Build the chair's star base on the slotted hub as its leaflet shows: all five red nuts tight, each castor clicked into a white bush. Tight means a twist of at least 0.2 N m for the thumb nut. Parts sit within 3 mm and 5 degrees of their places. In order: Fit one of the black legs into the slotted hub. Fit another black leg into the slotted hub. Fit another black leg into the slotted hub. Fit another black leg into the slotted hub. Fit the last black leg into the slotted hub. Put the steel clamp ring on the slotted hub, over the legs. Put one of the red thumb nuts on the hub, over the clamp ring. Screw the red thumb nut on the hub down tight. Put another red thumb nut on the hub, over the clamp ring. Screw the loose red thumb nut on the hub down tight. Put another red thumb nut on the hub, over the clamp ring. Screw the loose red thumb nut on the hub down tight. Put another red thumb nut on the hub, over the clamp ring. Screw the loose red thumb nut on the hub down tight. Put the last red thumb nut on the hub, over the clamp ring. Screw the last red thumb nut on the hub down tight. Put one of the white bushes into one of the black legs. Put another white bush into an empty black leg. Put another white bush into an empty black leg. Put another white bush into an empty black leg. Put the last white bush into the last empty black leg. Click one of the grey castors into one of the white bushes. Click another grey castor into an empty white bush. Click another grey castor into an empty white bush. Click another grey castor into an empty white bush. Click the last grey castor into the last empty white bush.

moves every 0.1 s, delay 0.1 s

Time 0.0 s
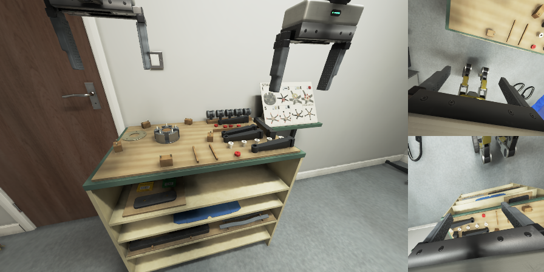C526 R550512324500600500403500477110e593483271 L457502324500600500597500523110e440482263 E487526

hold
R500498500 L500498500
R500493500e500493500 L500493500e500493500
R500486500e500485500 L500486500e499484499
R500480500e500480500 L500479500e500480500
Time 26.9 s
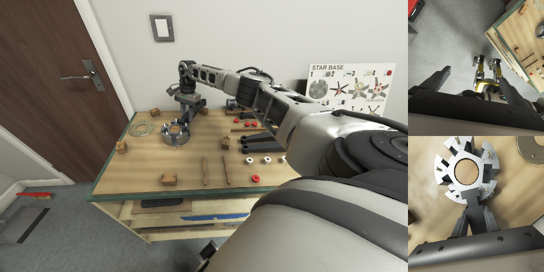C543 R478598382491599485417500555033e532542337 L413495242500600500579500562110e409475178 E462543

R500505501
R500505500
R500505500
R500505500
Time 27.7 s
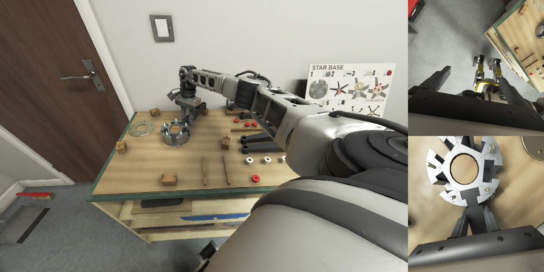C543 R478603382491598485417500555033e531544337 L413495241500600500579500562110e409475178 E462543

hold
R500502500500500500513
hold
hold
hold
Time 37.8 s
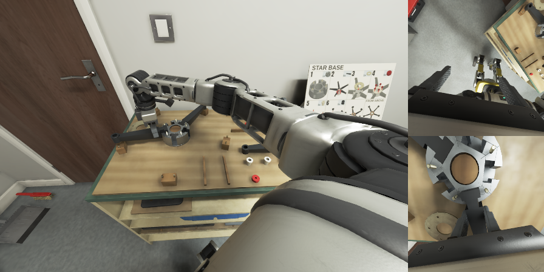C543 R446599357499600500536501407033e515545333 L412495242500600500579500562110e409475178 E462543

R500505500
R500505500
R500505500
R500505499
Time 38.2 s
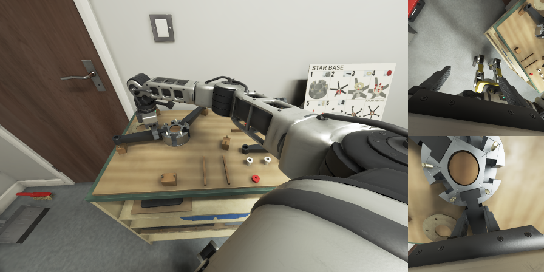C543 R446602357499600500536501407033e514546332 L412495242500600500579500562110e409475178 E462543

R500503500
R500501500
hold
hold
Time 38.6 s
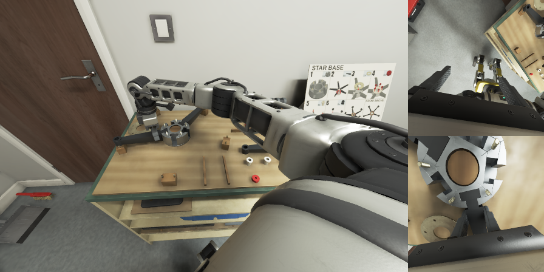C543 R446603357500600501536501407033e514546332 L412495242500600500579500562110e409475178 E462543

R500502500500500500513
hold
hold
hold
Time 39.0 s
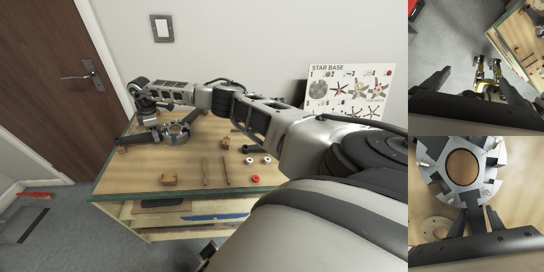C543 R446604357500600501536501407046e514546332 L412495242500600500579500562110e409475178 E462543

R500495500
R500486500
R502476500
R505467499
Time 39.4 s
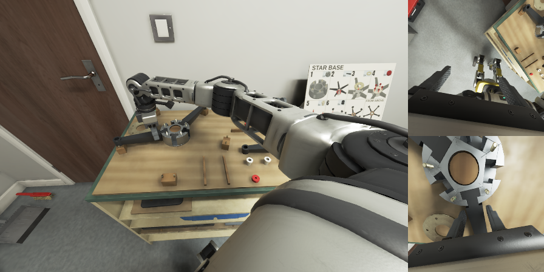C543 R447598357500600501536501407046e515544333 L412495241500600500579500562110e409475178 E462543

R517469498499501500500
R535480497500502499500
R550493496500503498500e550497511
R556500494500504498500
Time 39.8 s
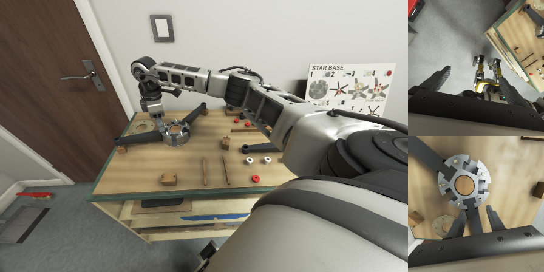C543 R457589356501600501534501406046e524541336 L413495242500600500579500562110e409475178 E462543

R558503493499504497500
R558505494499504497500
R559506494500504497500
R559505494500504498500
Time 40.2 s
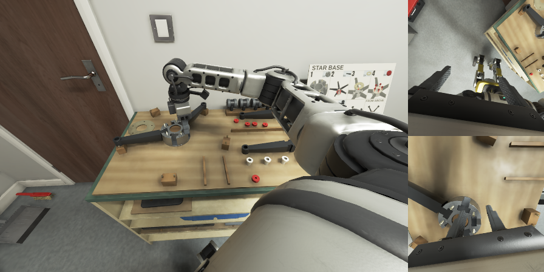C543 R486590353504600501527500404046e554541337 L412495242500600500579500562110e409475178 E462543

R558505493499504498500
R558504494499504497500
R558504494500504497500
R558505494500504498500
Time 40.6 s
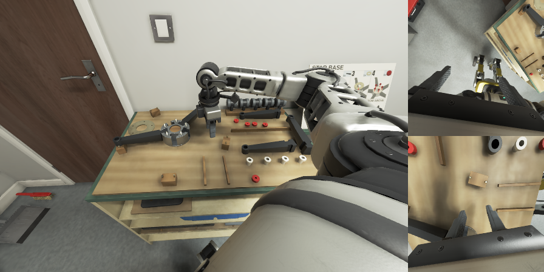C543 R508592351507600501522499402046e571540331 L412495242500600500579500562110e409475178 E462543

R559505494500503498500
R558504494500503497500
R558504494500504497500
R558504494500504498500
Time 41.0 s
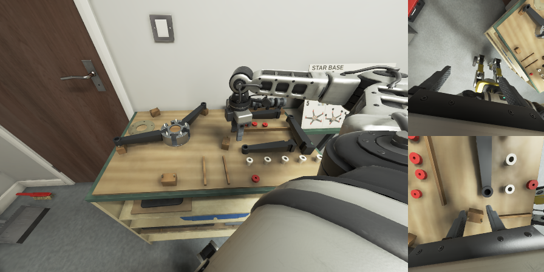C543 R534593348510599501517499401046e591535318 L412495242500600500579500562110e409475178 E462543

R558504494500504498500
R558504494500504497500e527487460
R555504494501504497500
R552503494501504498500
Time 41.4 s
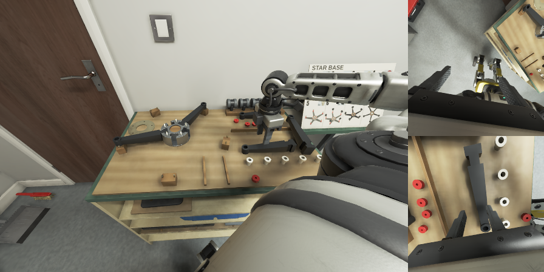C543 R559595345513599501511499401046e605528301 L412495242500600500579500562110e409475178 E462543

R544503495500503498500
R531502497
R518501499500501499500
hold
